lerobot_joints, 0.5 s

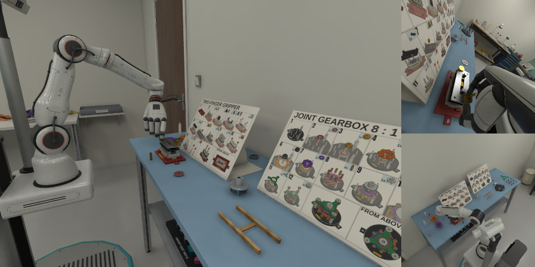R joints -18 13 105 -64 105 98, 511 10 73, -4 -3 -100, -26 -96 4, 14, tips 24 41 154, 27 88 156, 9 63 93, -14 59 82, -31 58 75. Torso joints 417. Base. Camera 232 -1001 387, 43 86 -26, 89 -45 -1
{"j1.pos": -17.6, "j2.pos": 13.5, "j3.pos": 105.3, "j4.pos": -64.3, "j5.pos": 105.3, "j6.pos": 98.1, "grip.pos": 10, "thumb_x.pos": 23.9, "thumb_y.pos": 40.6, "thumb_z.pos": 154.1, "index_x.pos": 26.7, "index_y.pos": 88.0, "index_z.pos": 156.4, "middle_x.pos": 9.0, "middle_y.pos": 62.9, "middle_z.pos": 93.0, "ring_x.pos": -14.1, "ring_y.pos": 59.5, "ring_z.pos": 82.5, "little_x.pos": -31.1, "little_y.pos": 58.5, "little_z.pos": 74.5, "t1.pos": 417.4, "forward.pos": 0.0, "left.pos": 0.0, "turn_left.pos": 0.0}

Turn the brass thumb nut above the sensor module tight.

{"j1.pos": -17.6, "j2.pos": 13.5, "j3.pos": 105.2, "j4.pos": -64.3, "j5.pos": 105.3, "j6.pos": 98.1, "grip.pos": 0, "thumb_x.pos": 12.6, "thumb_y.pos": 50.9, "thumb_z.pos": 153.1, "index_x.pos": 37.6, "index_y.pos": 77.7, "index_z.pos": 154.6, "middle_x.pos": 9.0, "middle_y.pos": 63.3, "middle_z.pos": 97.0, "ring_x.pos": -14.1, "ring_y.pos": 59.4, "ring_z.pos": 85.3, "little_x.pos": -30.1, "little_y.pos": 57.5, "little_z.pos": 77.7, "t1.pos": 417.5, "forward.pos": 0.1, "left.pos": 0.0, "turn_left.pos": 0.0}
